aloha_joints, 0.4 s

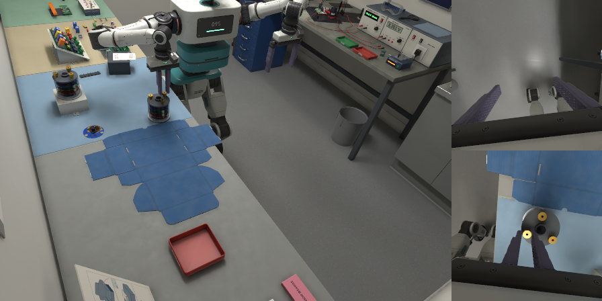R joints 76 81 -57 126 -80 106 -134, 330 -352 122, 0 1 -100, 0 -100 -1, 24. L joints 123 29 -104 81 -62 97 -129, 490 155 235, 0 0 -100, 0 -100 0, 128. Torso joints 294. Base. Camera 1495 -835 948, -59 44 -68, 51 85 11
[2.141, 0.503, -1.808, 1.417, -1.089, 1.698, -2.256, 1.00, 1.321, 1.420, -0.998, 2.201, -1.402, 1.849, -2.344, 0.18, 0.294, 0.000, 0.000, 0.000]

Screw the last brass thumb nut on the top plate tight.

[2.141, 0.503, -1.808, 1.416, -1.089, 1.698, -2.256, 1.00, 1.319, 1.408, -1.000, 2.189, -1.409, 1.851, -2.346, 0.22, 0.294, 0.000, 0.000, 0.000]
